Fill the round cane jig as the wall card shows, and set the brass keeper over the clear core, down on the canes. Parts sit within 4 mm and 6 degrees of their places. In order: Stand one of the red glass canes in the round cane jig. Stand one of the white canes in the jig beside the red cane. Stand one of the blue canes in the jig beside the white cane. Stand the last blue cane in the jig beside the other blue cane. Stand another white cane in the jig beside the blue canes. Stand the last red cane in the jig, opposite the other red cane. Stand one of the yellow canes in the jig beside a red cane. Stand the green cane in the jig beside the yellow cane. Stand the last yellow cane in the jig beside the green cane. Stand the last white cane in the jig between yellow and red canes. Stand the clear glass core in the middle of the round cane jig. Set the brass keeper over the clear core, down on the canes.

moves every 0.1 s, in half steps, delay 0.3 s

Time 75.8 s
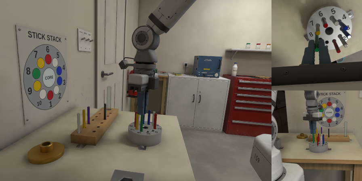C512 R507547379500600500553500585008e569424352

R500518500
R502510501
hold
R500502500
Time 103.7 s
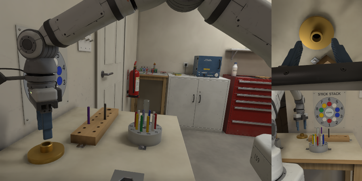C512 R440556356500600500436500577058e525462345

R502544501
R501532498
R501514498
hold
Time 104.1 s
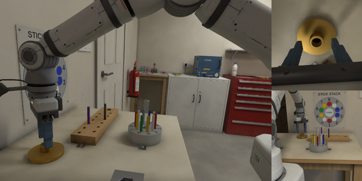C512 R440564356500600500436500577058e523465345

hold
hold
hold
R500500500500500500460
R500500500500500500460
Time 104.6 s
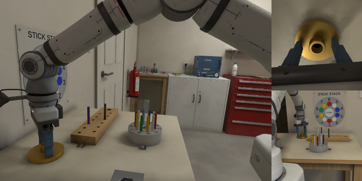C512 R440568356500600500436500577058e522467345

R500500500500500500460
R500498500500500500460
R502498501500500500460
R502500501500500500465
R500500500
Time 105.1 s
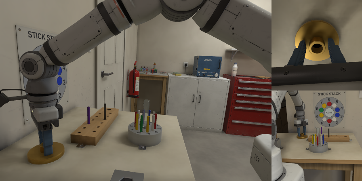C512 R440568356500600500436500577039e522467345

hold
R500490500
R500474500
R500442500
R502410501
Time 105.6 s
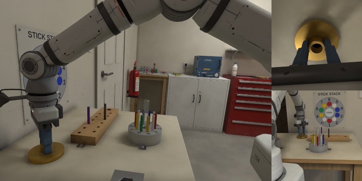C512 R440568356500600500436500577031e522467345

R504392501
R511394504
R522408510
R535424516500502500500
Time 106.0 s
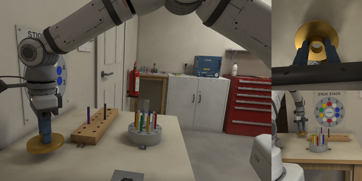C512 R440558356500600500436500577031e525462345

R550442522
R563460526
R577474533
R589482542
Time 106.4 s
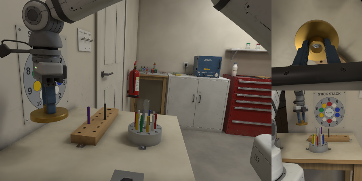C512 R444539358500600500437500577031e532451345

R601486546
R605488545
R605488545
R603486546
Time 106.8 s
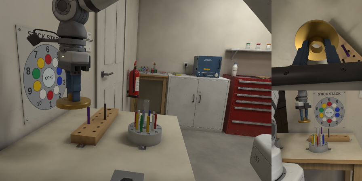C512 R460533365499600500437500578031e545439347

R603486546
R605486545
R603490544
R599492545
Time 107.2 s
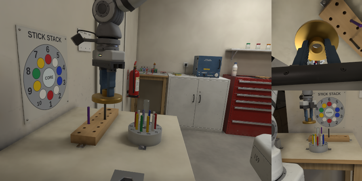C512 R482530374499600500437500578031e561428350

R580500536
R552510522
R524514510
R509508505
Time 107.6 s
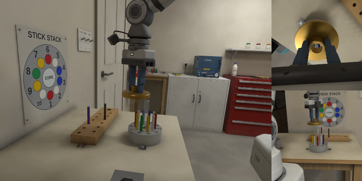C512 R504529384499600500437500578031e576421350

hold
hold
hold
R498508499
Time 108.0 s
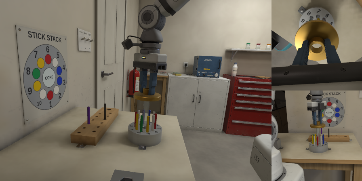C512 R511531387500600500437500578031e579420351

R499518497497500501500
R499524497
R500526500
R500528500
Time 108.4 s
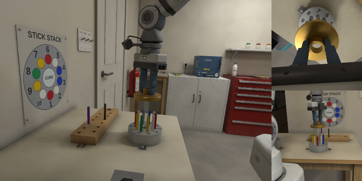C512 R511532387500600500437500578031e579420351

R500530500
R500532500
R500532500
R501526498
